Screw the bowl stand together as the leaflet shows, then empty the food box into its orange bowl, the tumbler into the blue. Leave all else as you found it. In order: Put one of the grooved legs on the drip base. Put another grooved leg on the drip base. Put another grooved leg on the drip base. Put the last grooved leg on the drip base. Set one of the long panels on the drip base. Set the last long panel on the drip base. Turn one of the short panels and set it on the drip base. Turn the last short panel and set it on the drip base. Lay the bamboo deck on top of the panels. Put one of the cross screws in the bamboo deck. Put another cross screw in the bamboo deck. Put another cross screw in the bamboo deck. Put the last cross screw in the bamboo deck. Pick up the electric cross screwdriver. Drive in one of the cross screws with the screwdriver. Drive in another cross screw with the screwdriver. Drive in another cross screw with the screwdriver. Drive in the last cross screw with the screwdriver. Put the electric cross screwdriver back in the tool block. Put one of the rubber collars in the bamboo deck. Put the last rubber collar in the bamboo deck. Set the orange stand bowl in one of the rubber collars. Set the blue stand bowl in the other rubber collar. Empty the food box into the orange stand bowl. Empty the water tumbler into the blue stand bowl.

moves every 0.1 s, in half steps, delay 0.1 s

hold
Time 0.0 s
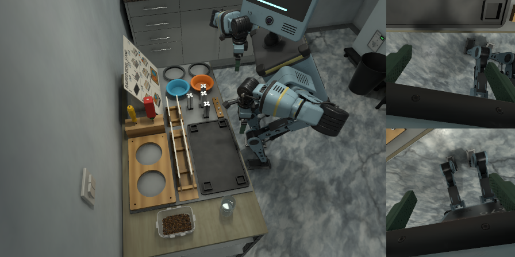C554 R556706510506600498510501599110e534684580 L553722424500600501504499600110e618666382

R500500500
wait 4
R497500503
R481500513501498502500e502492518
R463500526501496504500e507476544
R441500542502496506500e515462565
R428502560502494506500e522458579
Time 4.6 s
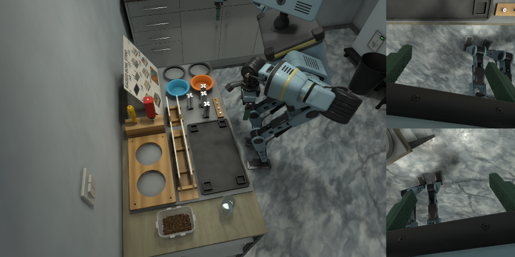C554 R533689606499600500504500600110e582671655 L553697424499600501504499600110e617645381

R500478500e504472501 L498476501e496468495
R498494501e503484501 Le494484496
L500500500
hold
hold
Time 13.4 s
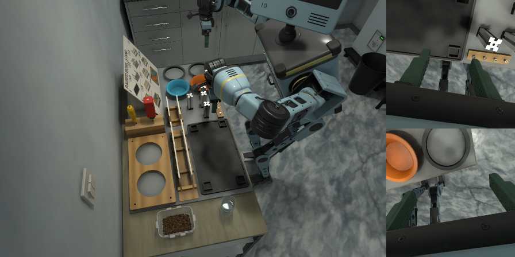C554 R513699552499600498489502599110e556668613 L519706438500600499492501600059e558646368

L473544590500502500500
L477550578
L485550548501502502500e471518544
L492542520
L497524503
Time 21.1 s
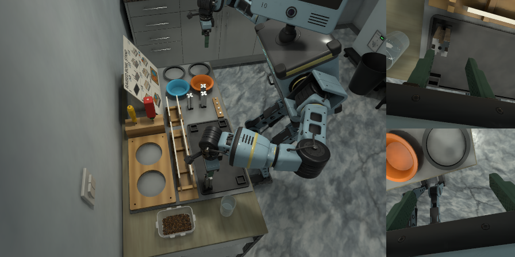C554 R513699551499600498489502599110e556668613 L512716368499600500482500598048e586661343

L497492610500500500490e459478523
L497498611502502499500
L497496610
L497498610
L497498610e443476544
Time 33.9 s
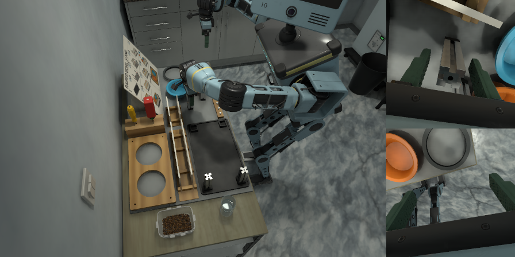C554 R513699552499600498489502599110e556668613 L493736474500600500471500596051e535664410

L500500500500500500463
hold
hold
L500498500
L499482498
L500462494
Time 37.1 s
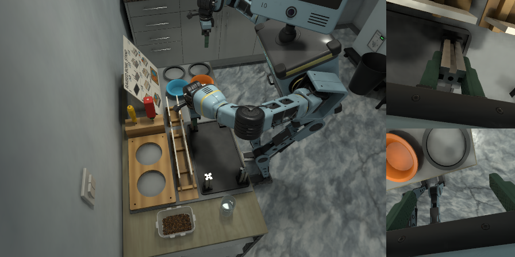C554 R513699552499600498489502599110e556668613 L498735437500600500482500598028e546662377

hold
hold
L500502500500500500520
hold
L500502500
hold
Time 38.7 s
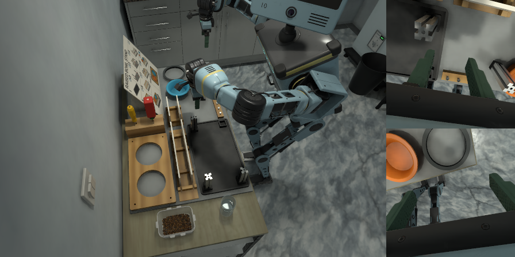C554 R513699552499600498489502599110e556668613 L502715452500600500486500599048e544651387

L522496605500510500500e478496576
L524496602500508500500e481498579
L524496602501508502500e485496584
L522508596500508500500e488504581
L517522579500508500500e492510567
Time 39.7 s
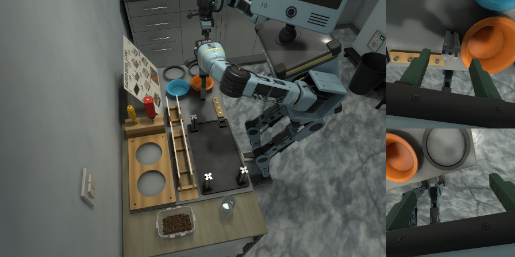C554 R513699551499600498489502599110e556668613 L512721491500600499498501600060e537653419

hold
L500520500
L499540498
L502552499502498499500
L500554500
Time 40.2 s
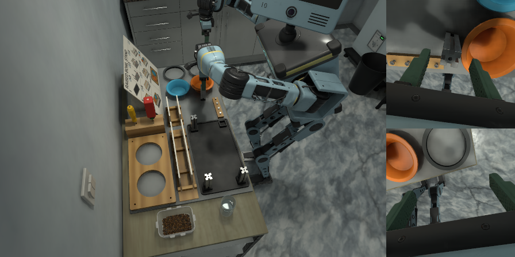C554 R513699552499600498489502599110e556668613 L512728491500600500498500600060e536657419

L500550500500500500500
L500540500
L500524500e499508503
L500508500e501498502
hold
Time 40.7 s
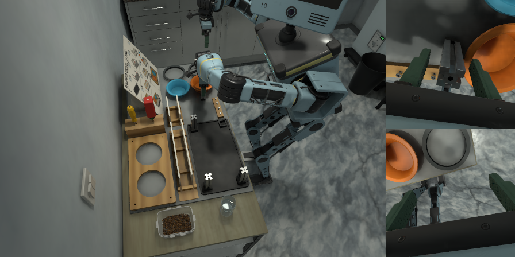C554 R513699552499600498489502599110e556668613 L512736491500600500498500600060e535661419

L500500500500500500460
L500502500500500500460
L500500500500500500460
L500500500500500500460
hold
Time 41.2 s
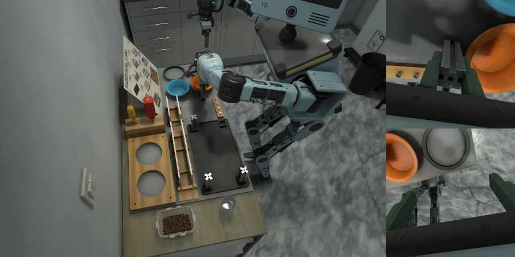C554 R513699552499600498489502599110e556668613 L512736491500600500498500600027e535661419

hold
L500496500
L501478497
L506456492
L517440471500498500500
L529438445500494500500e516454437
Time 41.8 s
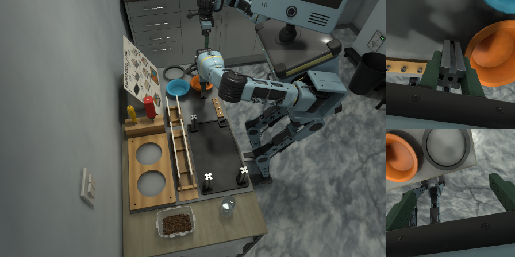C554 R513699552499600498489502599110e556668613 L513730490500600500498500600028e535659418

L538456423500492500500e522456418
L546478409499490498500e526470406
L551490405499490498500e531480402
L552492403499490498500e537484402
L552492403499492498500e544486404
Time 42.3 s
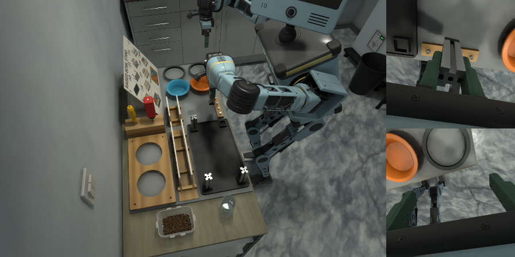C554 R513699552499600498489502599110e556668613 L525722464500600500489500599028e543649391

L549494404499492498500e549490406
L545510412499492498500e547500417
L539526425500492500500e541514430
L526538455e520522461
L510540481
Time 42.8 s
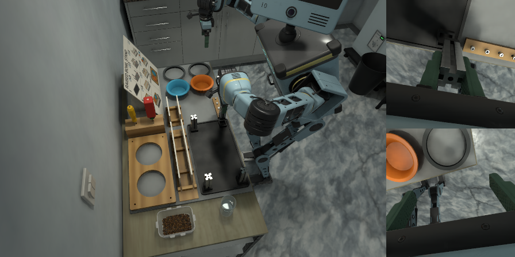C554 R513699551499600498489502599110e556668613 L535725444500600500483500598028e553649372

L502524495
hold
L500500500
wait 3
L500502500
L500506500
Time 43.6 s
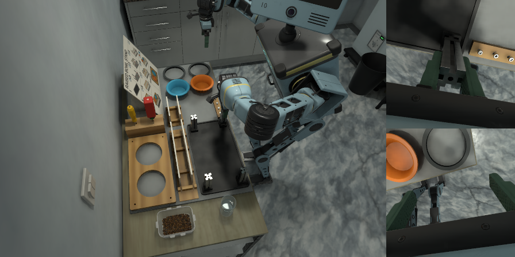C554 R513699552499600498489502599110e556668613 L535729443500600500483500598028e553652370

L500510500
L500510500
L500510500
L500510500
L500512500
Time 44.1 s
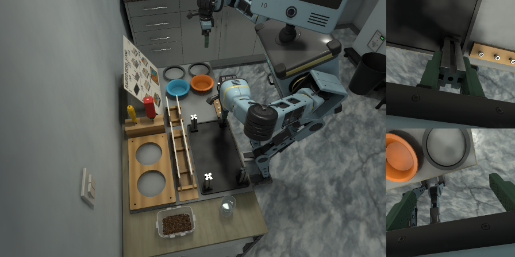C554 R513699552499600498489502599110e556668613 L535732443500600500483500598028e553653371

L500512500
L500510500
L500510500500498500500
L500510500
hold
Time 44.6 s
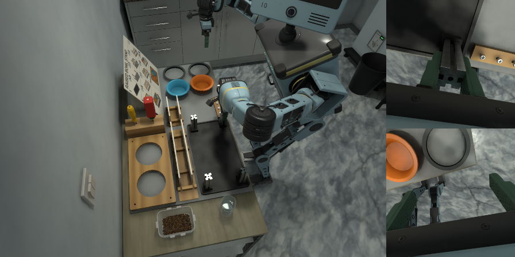C554 R513699552499600498489502599110e556668613 L535735443500600500482500598028e552655371

hold
L500502500500500500520
hold
hold
hold
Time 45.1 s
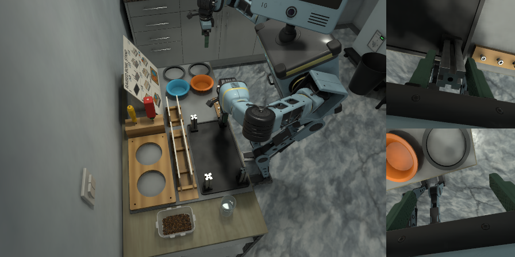C554 R513699552499600498489502599110e556668613 L535735443500600500482500598048e552655371

L500492500
L500472500
L499446498e515466499
L497420497500496500500
L490414491500490500500
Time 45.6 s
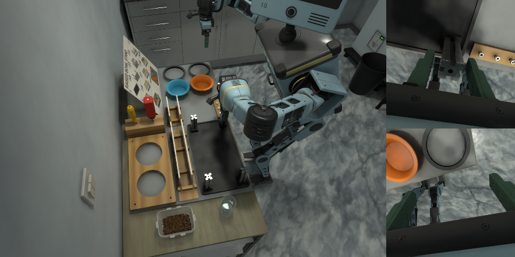C554 R513699551499600498489502599110e556668613 L535727443500600500482500598048e555649370

L477440478499478498500
L467470467499466498500
L461488463500462500500
L461496461500462500482
L461500463500462500500e511498490
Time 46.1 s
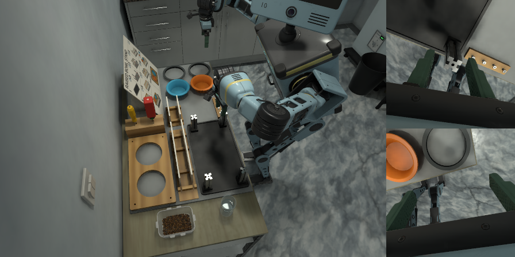C554 R513699551499600498489502599110e556668613 L528716436500600500457500590047e559647365

L461502463500462500500
L461500463498464501500
L463502462498464501500
L461500463500462500500
L461500463500462500500
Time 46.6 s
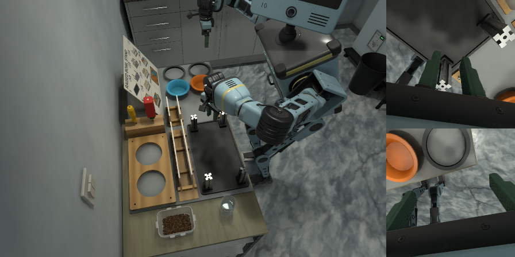C554 R513699552499600498489502599110e556668613 L518716427500600500431500573030e561647364

L461500463498462501500
L463500462498464501500
L461500463501462502500e502498499
L461500463501462502500
L462500465500464500500
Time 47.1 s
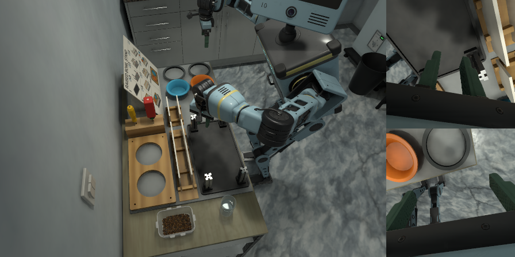C554 R513699552499600498489502599110e556668613 L508716417500600500410500544030e562649362

L464500464500464500500
L461500463498464501500
L461500463498462501500
L461502463500462500500
L464506464500464500500
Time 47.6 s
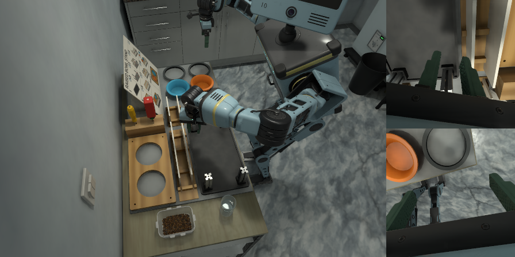C554 R513699552499600498489502599110e556668613 L496716407500600500400500507030e560650364

L466514465498466501500e487504511
L471524472498472501500e487506511
L484534485501484502500
L494536494501494502500
hold
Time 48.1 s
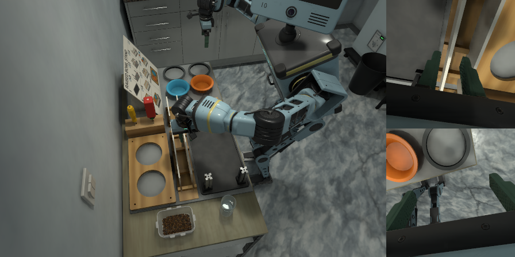C554 R513699552499600498489502599110e556668613 L489721400500600500401500483030e557653365

L500504500
hold
L500500500
L500508500
L500524500
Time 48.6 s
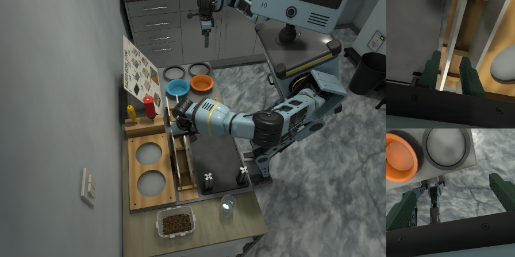C554 R513699552499600498489502599110e556668613 L489723400500600500402500482030e557654365

L500538500
L500548500
L500550500
L500546500
L500534500e493510505
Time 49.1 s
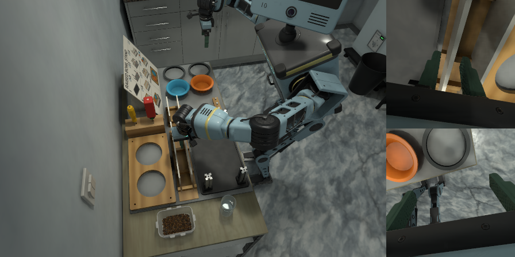C554 R513699552499600498489502599110e556668613 L489733400500600500402500483030e556658365

L500518500
hold
hold
L500500500499500498470
hold
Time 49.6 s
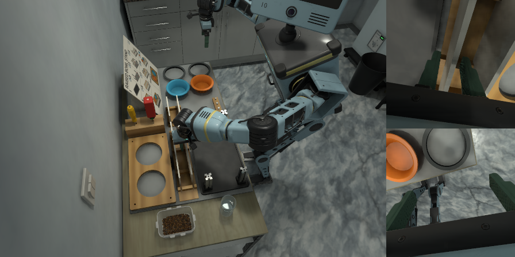C554 R513699552499600498489502599110e556668613 L489738400500600500402500482030e555660365

L500500500
hold
hold
hold
L500492500
L500476500
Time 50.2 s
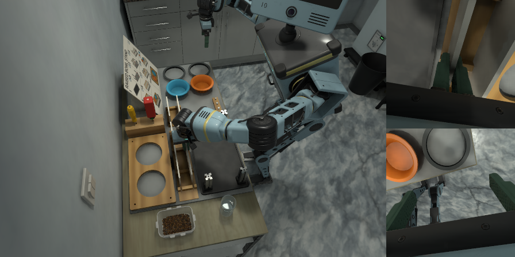C554 R513699552499600498489502599110e556668613 L489738400501600500402501483005e554660366

L502454499
L506432500
L513418500
L527412497e531458485
L539414497e541456479
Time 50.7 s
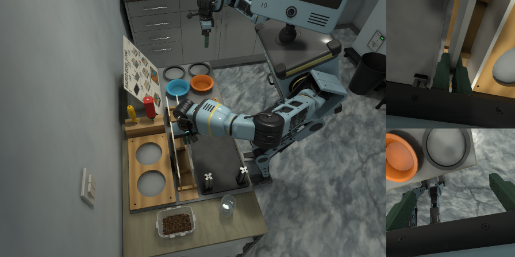C554 R513699552499600498489502599110e556668613 L491722400500600499402500483005e558654364

L549416495500500500500e545458478
L551434495
L549464493
L538498495e527512474
L522520496e512526479
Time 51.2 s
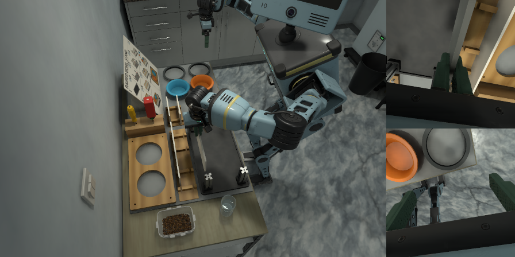C554 R513699552499600498489502599110e556668613 L503706398500600499402500483005e569646358

L506528500
L500518500
hold
hold
hold
L500504500
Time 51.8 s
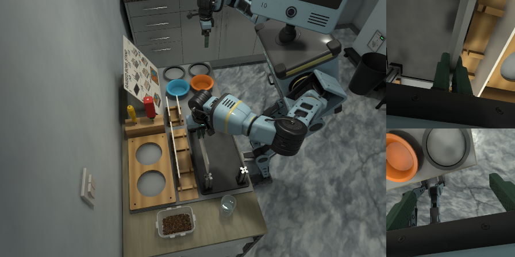C554 R513699552499600498489502599110e556668613 L505710397500600499402500483005e570650355

L498508501
L500510500
L500510500
L500510500
L500510500
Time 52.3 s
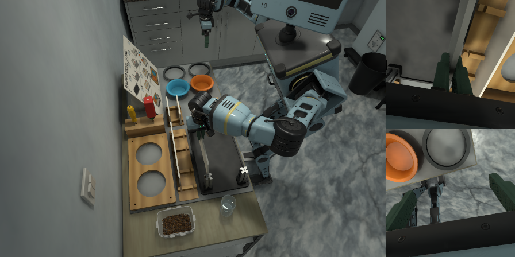C554 R513699552499600498489502599110e556668613 L505712397500600499402500483005e569651355

hold
L500502500
hold
hold
L500520500
L500544500
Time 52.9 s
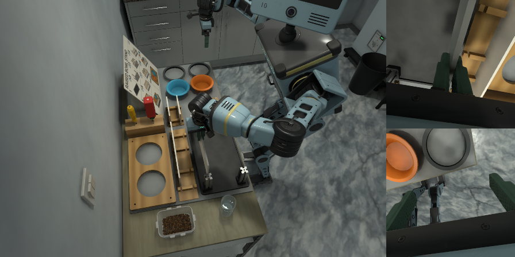C554 R513699552499600498489502599110e556668613 L505714397500600499402500482005e569652355

L500558500
L500560500
L500560500e490520501
L500554500e494516500
L500538500e492510503
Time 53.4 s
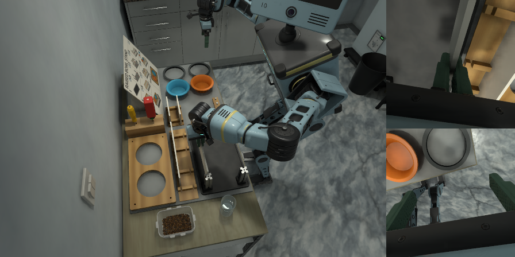C554 R513699552499600498489502599110e556668613 L505730397500600499402500482005e567658354

L500524500
hold
hold
hold
L500504500500500500525
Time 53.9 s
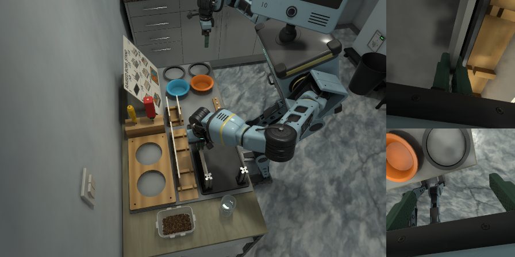C554 R513699552499600498489502599110e556668613 L505734397500600499402500482005e566659355

hold
hold
hold
L500496500
L500480500
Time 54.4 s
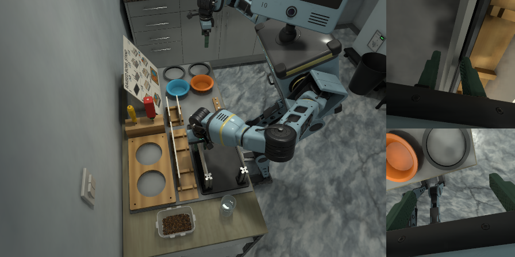C554 R513699552499600498489502599110e556668613 L505734397500600499402500482030e566659354

L500460500
L496438501
L485424501
L457434498
L428458496e458480543
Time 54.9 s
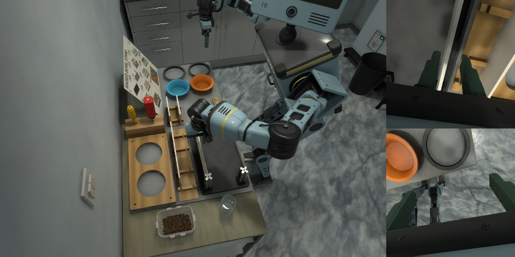C554 R513699551499600498489502599110e556668613 L502720397500600499402500482030e568655355

L411482495
L405496496
L414514497
L428528496
L454536497
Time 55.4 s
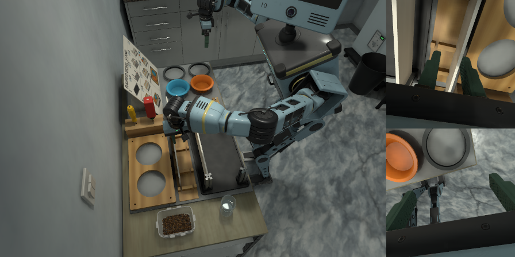C554 R513699552499600498489502599110e556668613 L480718397501600500402501482030e553655369

L480534498501500502500
L495520498
L501506497
hold
hold
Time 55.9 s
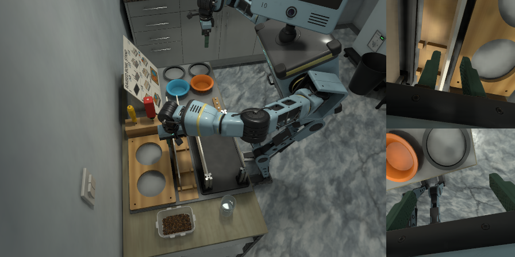C554 R513699551499600498489502599110e556668613 L475724397500600500402500483030e549660373

L499518498
L499536498
L499548498e496516501
L500550500
L500546500
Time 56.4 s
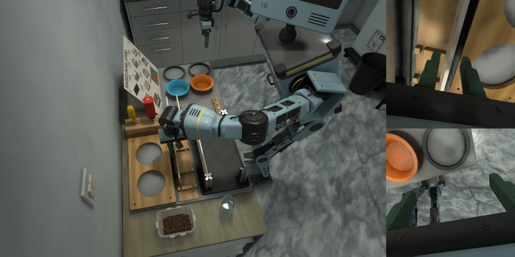C554 R513699551499600498489502599110e556668613 L475731397500600500402500482030e548662373

L500538500
L500520500
hold
L500500500
L500500500500502500469
hold
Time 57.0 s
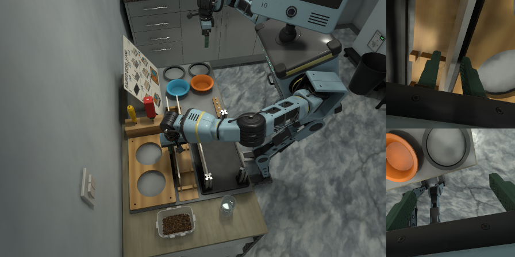C554 R513699552499600498489502599110e556668613 L475738397500600501402500482030e548666373

hold
hold
hold
hold
L500498500
L500480500
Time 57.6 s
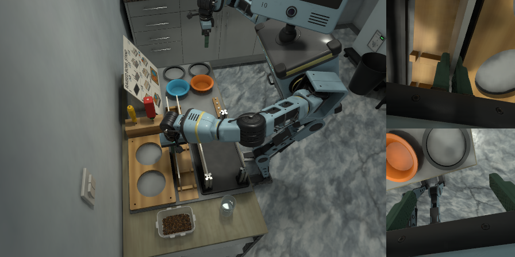C554 R513699552499600498489502599110e556668613 L475738397500600501401500483005e548666373

L500458500
L503430501
Re498500501 L509414501e513452495
L527408503
L549416508
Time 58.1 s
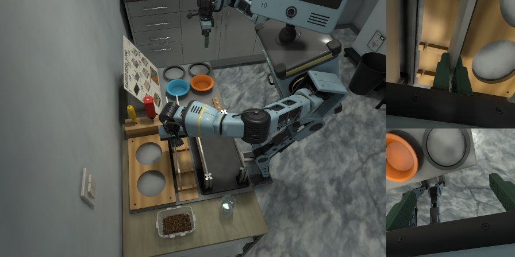C554 R513699552499600498489502599110e556668613 L478720397500600500401500483005e551657371

L574438510
L589458513
L598470512e563472450
L600474513
L601476515499498498500
